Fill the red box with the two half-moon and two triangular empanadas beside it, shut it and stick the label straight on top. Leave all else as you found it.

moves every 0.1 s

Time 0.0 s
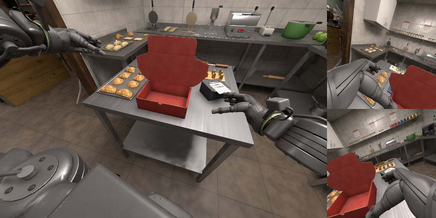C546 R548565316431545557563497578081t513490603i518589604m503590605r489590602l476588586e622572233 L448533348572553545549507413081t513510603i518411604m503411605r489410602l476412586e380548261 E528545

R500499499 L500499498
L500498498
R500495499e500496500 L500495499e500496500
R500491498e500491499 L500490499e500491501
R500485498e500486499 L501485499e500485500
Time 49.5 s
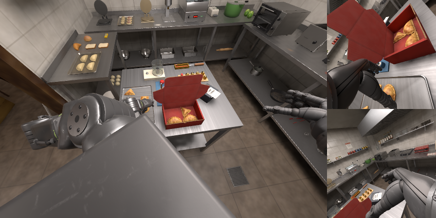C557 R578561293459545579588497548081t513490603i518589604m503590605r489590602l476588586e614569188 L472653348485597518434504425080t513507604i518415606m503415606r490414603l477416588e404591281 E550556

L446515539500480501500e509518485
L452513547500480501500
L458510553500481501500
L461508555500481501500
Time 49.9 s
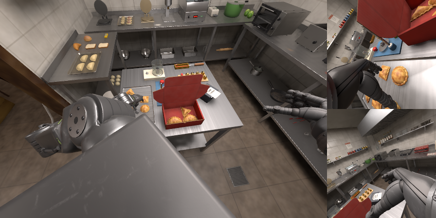C557 R578561293459545579588497548081t513490603i518589604m503590605r489590602l476588586e614569188 L455658362481597514452503412080t513507604i518415606m503415606r490414603l477416588e406596280 E550556

L464507556501481501500
L466506556501481501500
L467504556501481500500
L468503557501482500500
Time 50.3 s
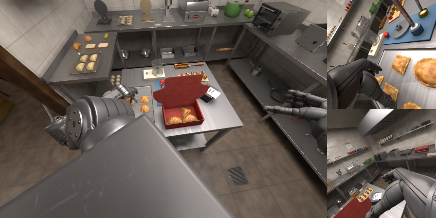C557 R578561293459545579588497548081t513490603i518589604m503590605r489590602l476588586e614568188 L444660381478597509471503404080t513507604i518415606m503415606r490414603l477416588e411600291 E550556

L469503557501482500500
L469503557500482501500e524501546
L469503557500482501500e527499549
L470503554501483501500e530497548
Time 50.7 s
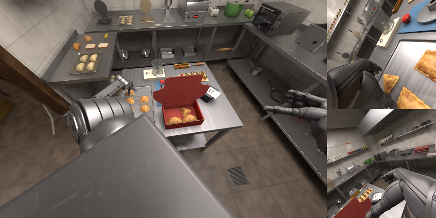C557 R578561293459545579588497548081t513490603i518589604m503590605r489590602l476588586e614569188 L434661400477597504491502400080t513507604i518415606m503415606r490414603l477416588e419601306 E550556

L478502538501487500500
L488500519
hold
hold
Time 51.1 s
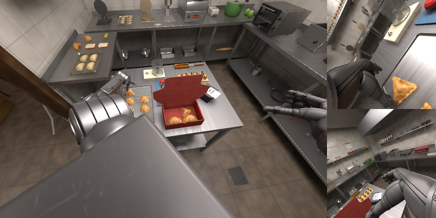C557 R578561293459545579588497548081t513490603i518589604m503590605r489590602l476588586e614568187 L428662409476597502503503400080t513507604i518415606m503415606r490414603l477416588e424600314 E550556

hold
hold
L500511499500501501500t500501499i500498499m500498499r500498500l500498499
L500522499
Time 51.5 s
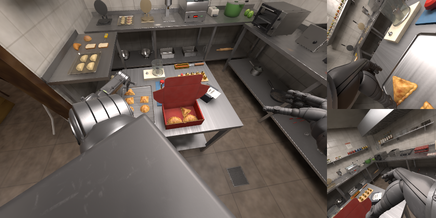C557 R578561293459545579588497548081t513490603i518589604m503590605r489590602l476588586e614569188 L428663410476597502502503400080t513507604i518415606m503414605r490414603l477415588e425600314 E550556

L500530499m500499500
L500530499500501500500t500501500
L500527498
L500524498
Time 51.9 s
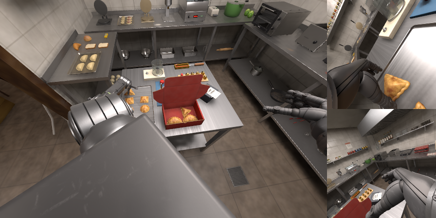C557 R578561293459545579588497548081t513490603i518589604m503590605r489590602l476588586e614569188 L428673410476597502501503400081t513508604i518417606m503413605r490412603l477414587e430603316 E550556

L500519498
L500513499
L500507499
hold
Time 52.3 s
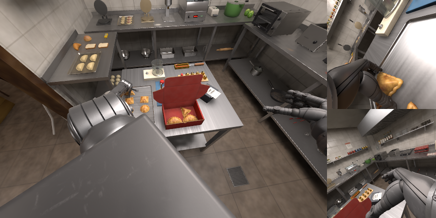C557 R578561293459545579588497548081t513490603i518589604m503590605r489590602l476588586e614569188 L428679410476597502501503400081t513508604i518417606m503413605r490412603l477414587e434605317 E550556

hold
Li500496499
Li500495499
hold
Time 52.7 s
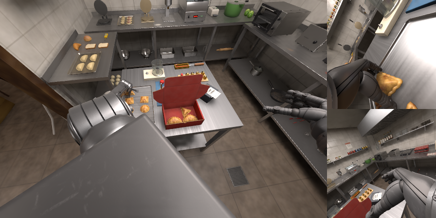C557 R578561293459545579588497548081t513490603i518589604m503590605r489590602l476588586e614569188 L428679410476597502501503400081t513508604i518414605m503413605r490412603l477414587e434605318 E550556

Lt500493501i500503500m500505500r500504500l500504502
Li500503500
Li500502500r500504500
Lt500495500i500499499m500505500r500504500
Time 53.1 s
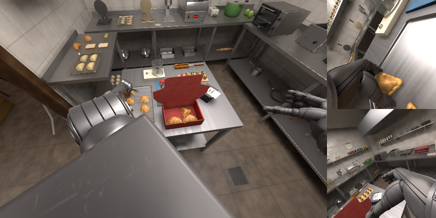C557 R578561293459545579588497548081t513490603i518589604m503590605r489590602l476588586e614569188 L428679410476597502501503400072t512503605i518420607m503418605r490416602l477417588e434605318 E550556

Lt500496500i500498499m500505500r500504500
Lt500496500i500496499m500505500r500504500
Lt501495500i500493498m500505500r500504500
Lt501494500i500493498m500505500r500504500
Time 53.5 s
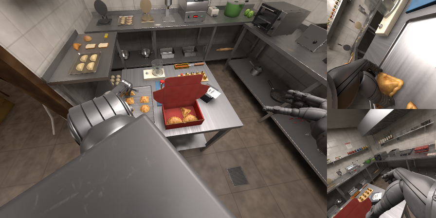C557 R578561293459545579588497548081t513490603i518589604m503590605r489590602l476588586e614569188 L428679410476597502501503400068t512501604i518418606m503423605r490421602l477418589e434605318 E550556

Lm500505500r500504500
Lt501499500m500505500r500504500l500497499
Lt501495501i500499500m500501500r500501500
Lt501490501i500502501
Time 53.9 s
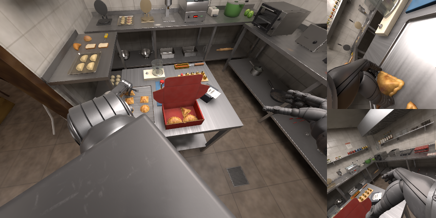C557 R578561293459545579588497548081t513490603i518589604m503590605r489590602l476588586e614569188 L428679410476597502501502400066t512500604i518415606m503427606r490425602l477415588e434605318 E550556

Lt501489501l500501500
Lt501491501m500501500
Lm500502499l500501501
Ll500501501
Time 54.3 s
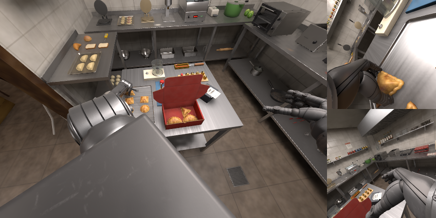C557 R578561293459545579588497548081t513490603i518589604m503590605r489590602l476588586e614569188 L428678410476597502501502400064t512497605i518416606m503426605r490425602l477419589e434605318 E550556

hold
hold
L499490499
L500479497501501500500l499501500
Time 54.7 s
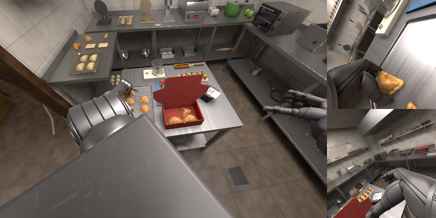C557 R578561293459545579588497548081t513490603i518589604m503590605r489590602l476588586e614569188 L428678410476597502501502400063t512497605i518416606m503427605r490425602l477420590e433605318 E550556

L505468489501504500500
L513463477501508500500i499502501l500501501
L523468461500514500500t500494500l500501500
L532477448500519500500
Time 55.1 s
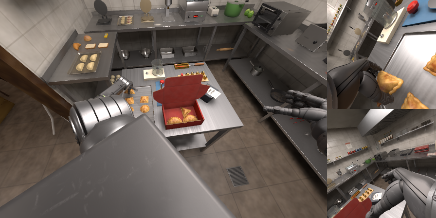C557 R578561293459545579588497548081t513490603i518589604m503590605r489590602l476588586e614568187 L433667402476597506491503400062t512495605i517415606m503427605r490425602l477424591e423602309 E550556

L536485441500523500500
L538488439500524499500
L538489438499524499500
L539489438499524499500e475483467
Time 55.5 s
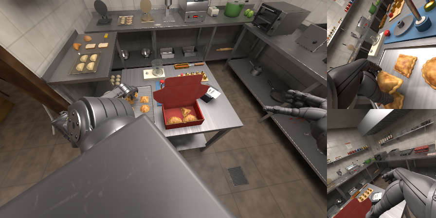C557 R578561293459545579588497548081t513490603i518589604m503590605r489590602l476588586e614569188 L446663383478597512464504407062t512495605i517415606m503427605r490425602l477424591e413600295 E550556

L539488438499524499500
L540488439499524499500
L541487440499525499500
L543487442499525500500
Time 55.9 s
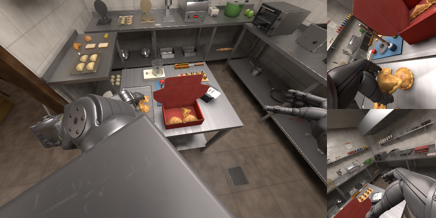C557 R578561293459545579588497548081t513490603i518589604m503590605r489590602l476588586e614568188 L460658364482597517440503420062t512495605i517415606m503427605r490425602l477424591e406594286 E550556

L546485446499525500500
L550484452499524499500t499495500i500503501m501502501
L556483462500525499500
L561484472500525499500
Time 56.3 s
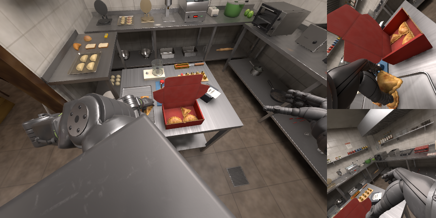C557 R578561293459545579588497548081t513490603i518589604m503590605r489590602l476588586e614568188 L474654350487597521422503437062t512495605i518415606m503427605r490425602l477424591e404590285 E550556

L566487486499526499500
L568490497499525499500
L568493505499524500500
L567495509500524500500
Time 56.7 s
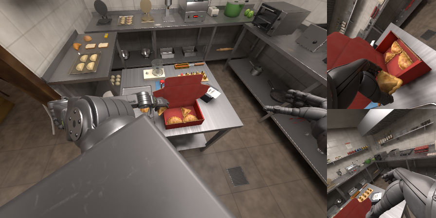C557 R578561293459545579588497548081t513490603i518589604m503590605r489590602l476588586e614568188 L500651348494597523407503465062t512495605i518415606m504427606r490425602l477424591e410591303 E550556

L565496510500523500500
L560497511500522500500
L542497508500515499500
L523497504
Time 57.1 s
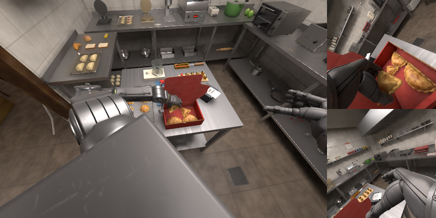C557 R577561293459545579588497548081t513490603i518589604m503590605r489590602l476588586e614568188 L518650351499597524401502486062t512495605i518415606m504427606r490425602l477424591e423591321 E550556

L507498501500503499500
L501498499
hold
hold
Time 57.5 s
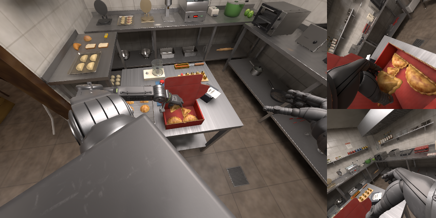C557 R577561293459545579588497548081t513490603i518589604m503590605r489590602l476588586e614568188 L519650351500597524401503488062t512495605i518415606m504427606r490425602l477424591e425591323 E550556

L500519504
L499538508
L497551512
L497552512
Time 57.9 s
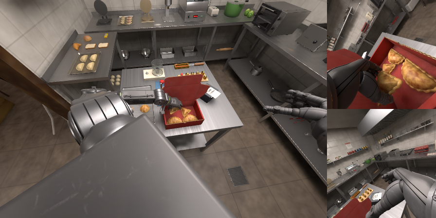C557 R578561293459545579588497548081t513490603i518589604m503590605r489590602l476588586e614568188 L519660354500597524401503488062t512495605i518415606m504427606r490425602l477424591e427596321 E550556

L498549509
L499543504
L499533500
L499523499
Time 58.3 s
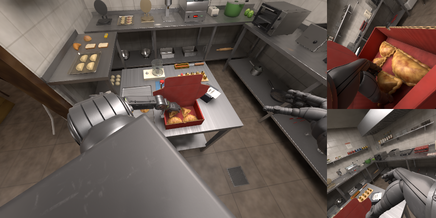C557 R578561293459545579588497548081t513490603i518589604m503590605r489590602l476588586e614568188 L518676356500597524401503488062t512495605i518415606m504427606r490425602l477424591e432602319 E550556

hold
L500505499
Lt502495500i500504501m500502500
hold
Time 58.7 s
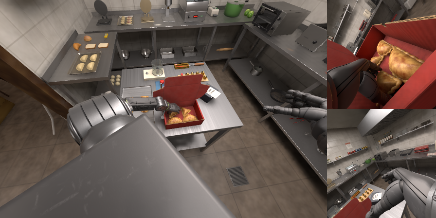C557 R578561293459545579588497548081t513490603i518589604m503590605r489590602l476588586e614568188 L518678356500597524401503488062t511496605i518416606m503427606r490425602l477424591e433604319 E550556

hold
hold
L499498499t501497500i500501500m500501500
L499495499t499500500i500499500m500499500
L499482499t500501500r500499500l500499500
